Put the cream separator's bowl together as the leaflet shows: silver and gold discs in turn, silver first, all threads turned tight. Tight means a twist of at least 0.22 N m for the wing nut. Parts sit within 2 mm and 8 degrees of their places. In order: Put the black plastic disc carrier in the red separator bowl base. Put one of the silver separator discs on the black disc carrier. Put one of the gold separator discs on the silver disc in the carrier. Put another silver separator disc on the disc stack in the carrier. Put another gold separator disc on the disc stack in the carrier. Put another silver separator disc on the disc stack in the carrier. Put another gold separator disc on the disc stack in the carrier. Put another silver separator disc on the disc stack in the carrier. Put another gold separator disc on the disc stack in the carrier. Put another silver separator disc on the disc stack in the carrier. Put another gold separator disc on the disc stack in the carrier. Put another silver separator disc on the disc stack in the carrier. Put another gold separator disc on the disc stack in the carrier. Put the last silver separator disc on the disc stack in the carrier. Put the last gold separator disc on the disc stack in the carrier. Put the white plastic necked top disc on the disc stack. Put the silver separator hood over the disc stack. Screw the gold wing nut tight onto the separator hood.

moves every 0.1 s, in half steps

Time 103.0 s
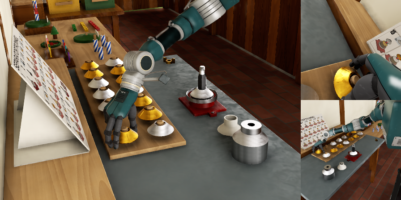C525 R479650499499600498446497416089t515495625i524598625m506601625r490541566l479540559e547574576

Rt500499500i500498500r500500499l500499500
Rr500500499l500500499
Rt500499499i501501500r500500501l501500500
Rt500501500i501500500m500498500r500500501
Rr499500500l501500500
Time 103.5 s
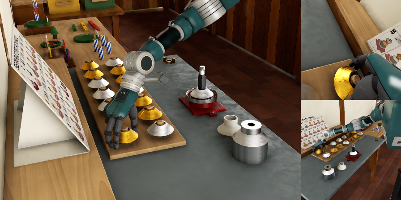C525 R479650499498600497446497416088t515495625i524598625m506598625r491540566l479539559e547574576

R504494501i500501500m500500501r499500500l500500501
Ri500501500m500501500
Rt500500499r500500501
hold
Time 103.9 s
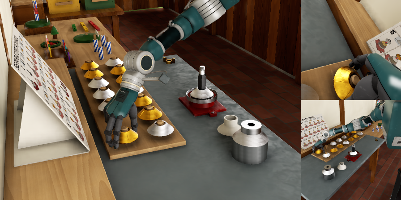C525 R479650499498600497446497416087t515496625i524598625m506598625r490540566l479539560e547574577

hold
R504498499t500503500i500495500m500495500
Rt500506500
Rt500506500i500495500m500495500
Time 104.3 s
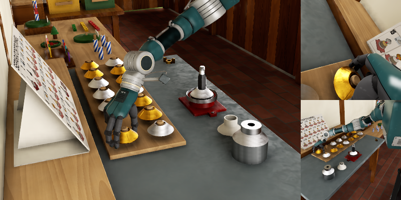C525 R479650499498600498446497416081t515498624i524594625m506595625r490540566l479539560e547574576

Rt500506500i500495500m500495500
Rt500503500i500498500m500498500r500500499l500500499
Rt500503500i500498500m500498500r500500498
Rm500498500l500500498
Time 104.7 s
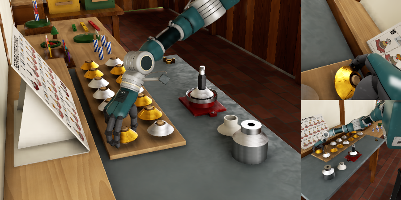C525 R479650499498600497446497416074t515502624i524591625m506591625r490540566l479539559e547574576

Ri500498500r500500498
hold
R504496501
Rt500503500
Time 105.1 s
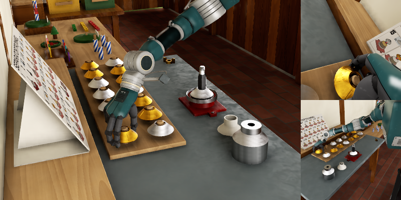C525 R479650499498600497446497416072t515503624i524591625m506590625r490540564l478539558e547574576

hold
hold
R504484501t500502500
R504464501500502500500t500501500
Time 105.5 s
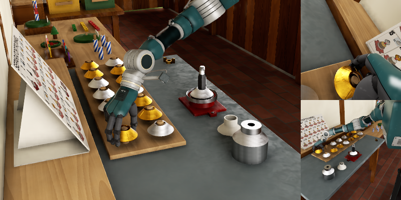C525 R479649499498600497446497416072t515504624i524591625m506590625r490540564l478539558e547574577

R505436503500504500500
R511416509500504500500
R531416526498506499500i499499500r500500501e487462573
R552430547498506499500
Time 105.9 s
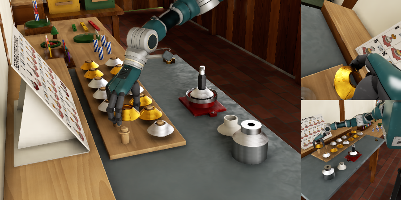C525 R481633502498600497443496418072t515503624i524591625m506589625r490540564l478539558e544568589

R568450565499506498500
R574464571499506498500
R577474573499504498500l501500501
R577474573499504498500
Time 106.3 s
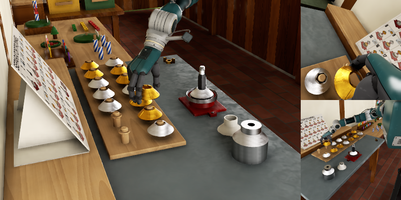C525 R498624519499600496439496421072t515503624i523591625m506589625r490540565l479539558e547559611

R577474573499504496500
R577474573499506496500
R575474573499506498500
R577476575499504498500
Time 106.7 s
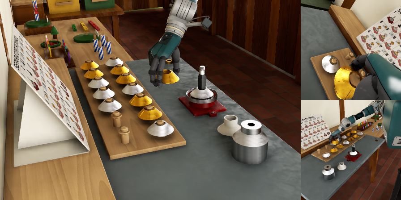C525 R514619535500600495436496424072t515503624i523591625m506589625r490540565l479539559e551541628

R577476575499504498500
R577476575499506498500
R579482574499506498500
R579486574499504496500
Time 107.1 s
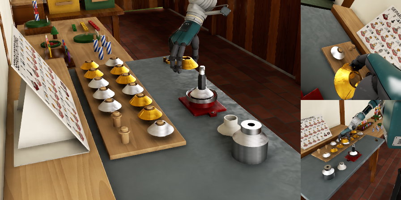C525 R530614552500600495433496426072t515503624i523591625m506589625r490540565l479539559e556516635

R575492573499504496500
R567496569499506498500
R551498551
R535498531501502498500
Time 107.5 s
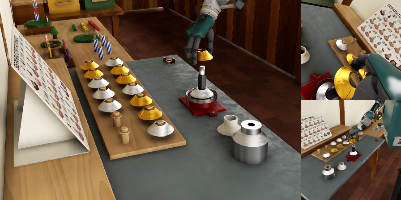C525 R542613564501600494431496428072t515503624i523591625m506589625r490540565l479539559e565505640

R517500514
hold
hold
hold
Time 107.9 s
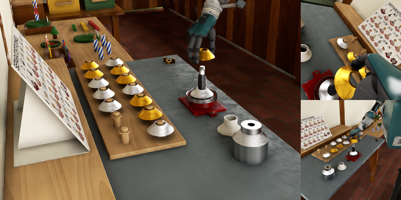C525 R543613566502600495430498428072t515503624i523591625m506589625r490540565l479539559e566503641

hold
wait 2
R499502498
hold
hold
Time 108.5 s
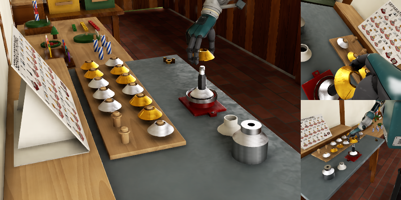C525 R543614565502600495430498428072t515503624i523591625m506589625r490540565l479539559e566504640

hold
R504514499500498500500
R502532499499496496500
R499550498500494494500
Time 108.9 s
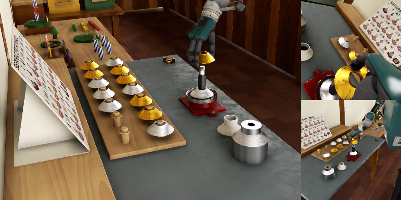C525 R543617565503600494431498427072t515503624i523591625m506589625r490540565l479539559e565507640

R501562498500492494500
R503564497499494496500
R501556498499498498500
R501540498
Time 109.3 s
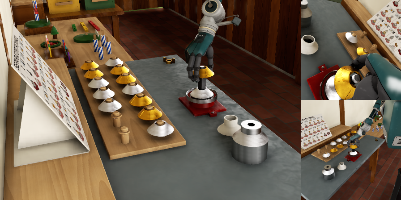C525 R543630565507600494434500425072t515503624i523591625m506589625r490540565l479539559e560518639

R504526499
R504520499
R502522499
R500526500
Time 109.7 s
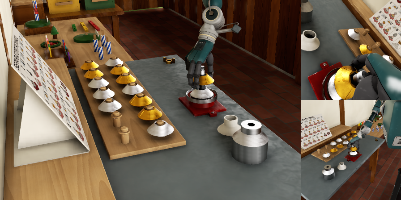C525 R543636565507600494434500425072t515503624i523591625m506589625r490540565l479539559e558522637

R502526499m500501500
R502516499
Rt500502500i500497500m500499500
hold
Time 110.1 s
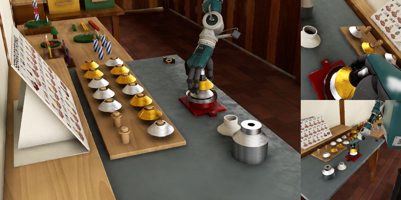C525 R543640565507600494434500425071t515504624i523590625m506590625r490540565l479539559e557525636

Ri500498500
hold
Rt500501500i500499500m500501500
Rt500499500i500501500
Rt500498500i500502500m500502500
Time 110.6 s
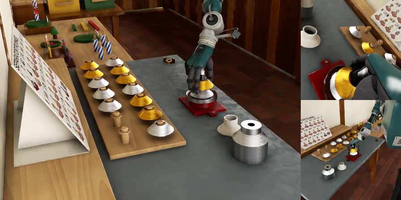C525 R543640565507600494434500425071t515504624i524591625m506589625r490540565l479539559e557525636

Rt500497500i500503500m500503500
Rt500497500i500503500m500504500
Rt500494500i500505500m500506500
Rt500490500i500509500m500510500r500500501
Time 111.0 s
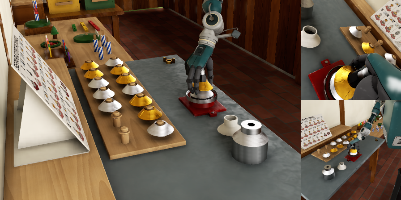C525 R543640565507600494434500425081t515499624i524596625m506595625r490540565l479539559e557525636

Rt500487499i500509500m500513500l500500501
hold
Ri500504499
hold
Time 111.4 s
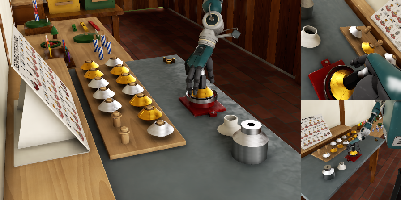C525 R543640565507600494434500425096t515488623i524604625m506606625r490540566l479539559e557525636

hold
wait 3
R501496498
R501484498
R504468499
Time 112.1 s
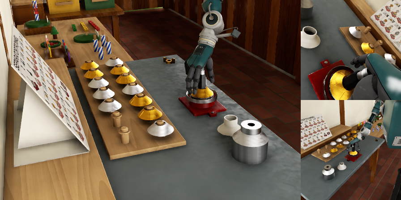C525 R543639565507600494434500425096t515487623i524606624m506606625r490540566l479539559e557524637

R504444499
R501420498
R501408498
R503410497
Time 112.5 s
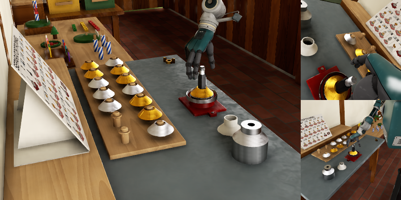C525 R543623565507600494434500425096t515487623i524606624m506606625r490540566l479539559e562512640

R503432497
R501458498
R500482500
hold
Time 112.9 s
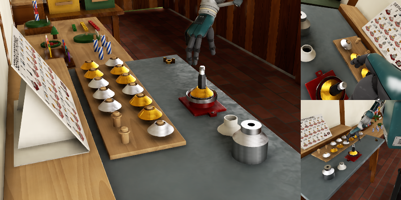C525 R543613565507600494434500425096t515487623i524606624m506606625r490540566l479539559e566502640

hold
hold
R503498497
B498497500
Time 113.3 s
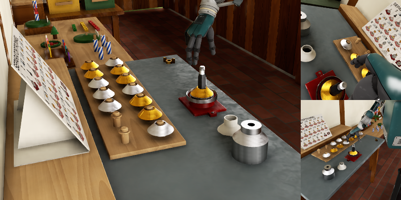C525 R543613565507600494434500425096t515487623i524606624m506606625r490540566l479539559e566502640

B495491500
B492483500
B488476500
B485470500
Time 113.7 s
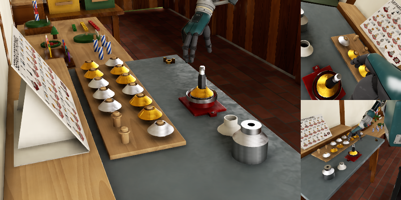C525 R540613573507600494434501425096t515487623i524606624m506606625r490540566l479539559e563502646

B483465500
B481462500
B479459500
B477456500
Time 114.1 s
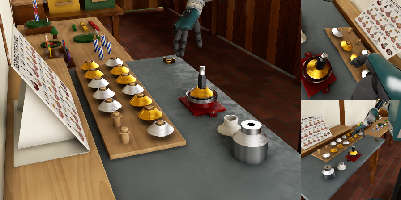C525 R534613591507600494434500425096t515487623i524606624m506606625r490540566l479539559e557502663

B477455500
B477454501
B478455501
B478457500
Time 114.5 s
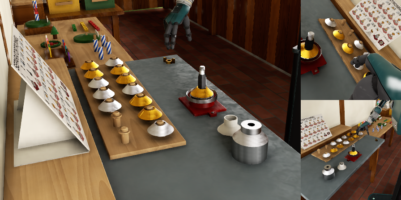C525 R526613612507600494434500424096t515487623i524606624m506606625r490540566l479539559e549502684

B480460500
B481464500
B484468500
B486473500
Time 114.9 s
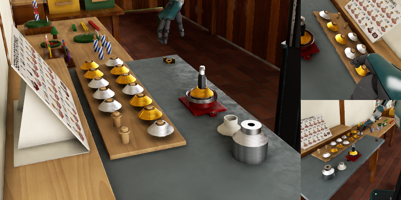C525 R520613628507600494434500424096t515487623i524606624m506606625r490540566l479539559e543502701

B490479500
B493486500
B497493500
hold
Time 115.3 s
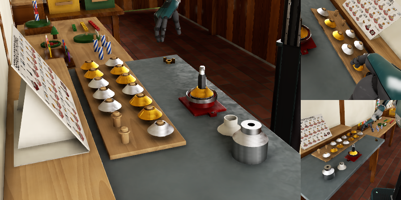C525 R518613634507600494434500424096t515487623i524606624m506606625r490540566l479539559e540502708

hold
hold
hold
hold
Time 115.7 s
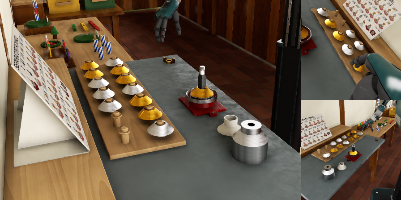C525 R518613633507600494434500424096t515487623i524606624m506606625r490540566l479539559e540502708

hold
hold
hold
R495502489500502500500
R485508477501506502500
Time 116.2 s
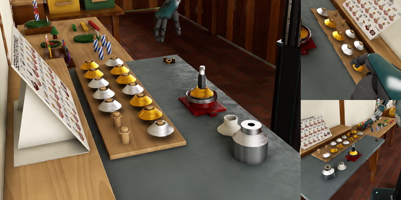C525 R518613633507600494434500425096t515487623i524606624m506606625r490540566l479539559e540503708

R470516457501510502500
R455520441503514503500
R447526428503516503500
R443528423501518504500
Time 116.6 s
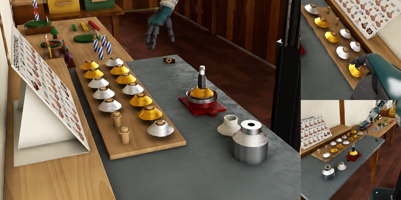C525 R509618621505600495427501432096t515487623i524606624m506606625r490540566l479539559e531515704

R443528423502520506500
R443526423502520506500
R443526423502520506500
R443528423502520506500
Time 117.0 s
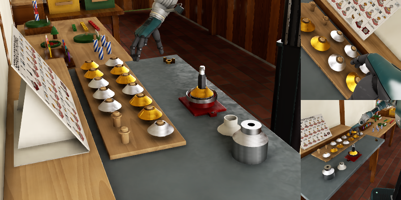C525 R497623607503600496419500441096t515487623i524606624m506606625r490540566l479539559e526542697

R443528423502518506500e483598432
R446528427502518506500
R454538439502518506500
R468548457504518505500
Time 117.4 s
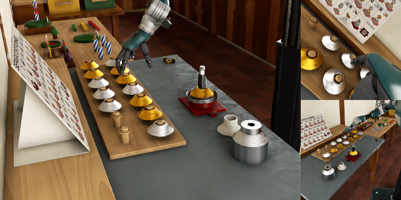C525 R484631589499600498411498455096t515487623i524606624m506606625r490540566l479539559e523562681

R483542478501514504500
R496530493501508504500
R500516500
hold
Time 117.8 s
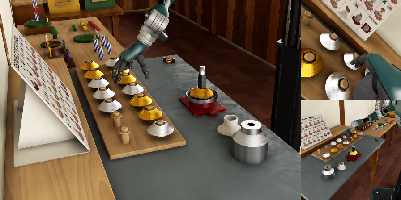C525 R481639586497600499408497461096t515487623i524606624m506606625r490540566l479539559e524569675

hold
R504498501
R504502501t500503501i500493501m500497500
R504526499t500505501i500492501m500495500
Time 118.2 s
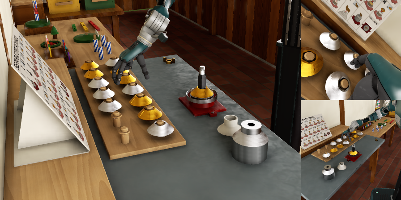C525 R481639586497600499408497461096t515488623i524604624m506606625r490540566l479539559e524569675

R505550496498498501500m500495500
R507552496498496501500t500505501m500495500
R504538499498496501500t500504501i500499500m500499500
R502520501t500504501m500499500r500500499l500500499
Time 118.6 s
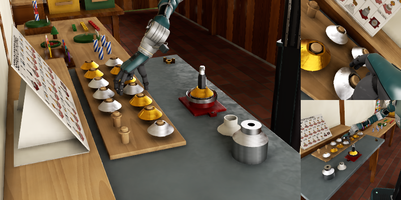C525 R482649585497600498409497459090t515494624i524598625m506600625r490540566l479539559e526574673

Rt500502500i500501500m500498500r500500501l500499500
Ri500501500l500500501
R504498499r500500501l500500501
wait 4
R504498501
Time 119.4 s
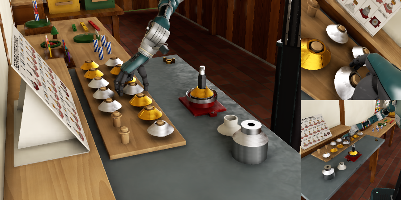C525 R482650585497600498409497459087t515496624i524598625m506598625r490540566l478539560e527574673

hold
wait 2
Rt500505500i500494500m500495500
hold
Rt500505500i500494500m500495500
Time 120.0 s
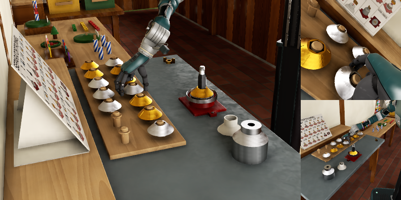C525 R482650585497600498409497459082t515498625i524595625m506596625r490540566l478539560e527574673

Rt500504500i500495500m500495500
Rt500502500i500498500m500498500r500500499l501500499
Rt500502500i500498500r500500498l501500498
Rt500503500i500498500m500499500
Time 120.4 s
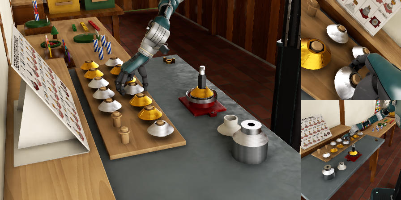C525 R482650585497600498409497459074t515502624i524591625m506591625r490540566l479539560e527574673

R502496499r500501498
hold
Rl500500499
hold
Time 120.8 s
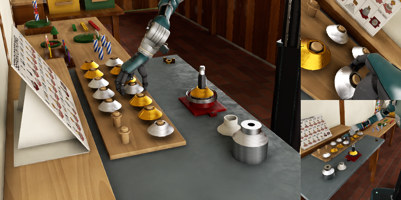C525 R482650585497600498409497459073t515503624i524590625m506591625r490541564l479539558e527574673

hold
R504492501
R504478501500498500500
R504454501500494500500
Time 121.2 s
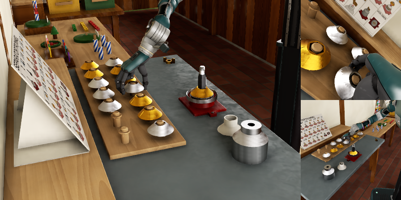C525 R482648585497600498409497458073t515503624i524590625m506591625r490541564l479539557e526573674

R506428498500490500500e481456520
R521416494499488498500
R543416485499486498500
R568430477498486499500
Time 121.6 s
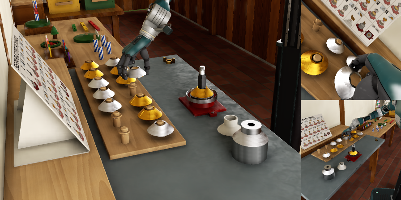C525 R486631584498600497413497451073t515503624i524590625m506591625r490541564l479539557e523564678

R585446470498486499500
R593458469499486498500
R594462467499486498500
R595464469499486498500
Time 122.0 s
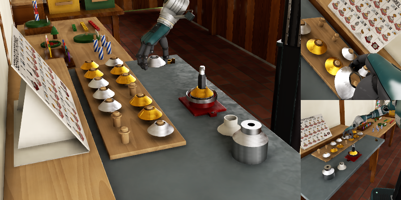C525 R505621578499600496419497442073t515503624i524590625m506591625r490541564l479539557e523564678

R597464468499486498500e495510478
R599470468499486498500
R598478466499488498500
R599486468499488498500
